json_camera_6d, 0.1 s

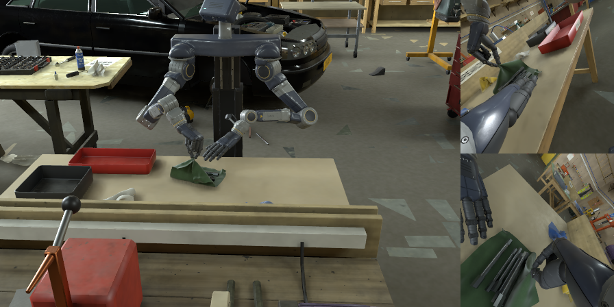R -151 9 1878, -5 97 26, 95 12 -30, 0, tips 15 40 123, 16 54 124, 7 45 63, -11 43 56, -22 42 51. L -46 24 2114, -20 91 37, 71 -13 69, 30, tips 55 -104 75, 27 -144 96, 4 -153 102, -18 -145 98, -39 -123 85. Base. Camera 1744, -1 -90 -43
{"right": {"position": [-0.151, 0.009, 1.878], "rotation": [0.319, -0.230, 0.919, 0.947, 0.125, -0.297], "gripper": 0.000, "thumb": [0.015, 0.040, 0.123], "index": [0.016, 0.054, 0.124], "middle": [0.007, 0.045, 0.063], "ring": [-0.011, 0.043, 0.056], "little": [-0.022, 0.042, 0.051]}, "left": {"position": [-0.046, 0.024, 2.114], "rotation": [-0.675, -0.399, 0.620, 0.711, -0.129, 0.691], "gripper": 0.030, "thumb": [0.055, -0.104, 0.075], "index": [0.027, -0.144, 0.096], "middle": [0.004, -0.153, 0.102], "ring": [-0.018, -0.145, 0.098], "little": [-0.039, -0.123, 0.085]}, "base": [0.000, 0.000, 0.000]}

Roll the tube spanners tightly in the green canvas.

{"right": {"position": [-0.151, 0.009, 1.878], "rotation": [0.319, -0.231, 0.919, 0.947, 0.125, -0.297], "gripper": 0.000, "thumb": [0.019, 0.064, 0.112], "index": [0.021, 0.031, 0.112], "middle": [0.007, 0.044, 0.064], "ring": [-0.011, 0.043, 0.055], "little": [-0.022, 0.042, 0.051]}, "left": {"position": [-0.050, 0.020, 2.088], "rotation": [-0.597, -0.414, 0.687, 0.783, -0.114, 0.612], "gripper": 0.029, "thumb": [0.055, -0.104, 0.075], "index": [0.027, -0.144, 0.097], "middle": [0.004, -0.153, 0.102], "ring": [-0.018, -0.144, 0.098], "little": [-0.039, -0.123, 0.085]}, "base": [0.000, 0.000, 0.000]}
